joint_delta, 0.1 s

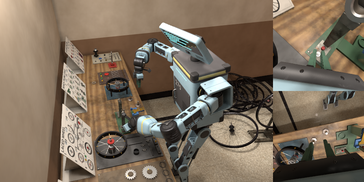R joints 99 76 -95 134 -94 87 -122, 308 -324 174, 2 -1 -100, 0 100 -1, 34. L joints 83 25 -107 90 -119 30 21, 495 -5 28, 32 -54 -77, -87 -50 -1, 14. Torso joints 516. Base. Camera 678 1125 1166, -19 -79 -58, -97 24 -1

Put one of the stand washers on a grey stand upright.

L497500500498498498499497 B500500500
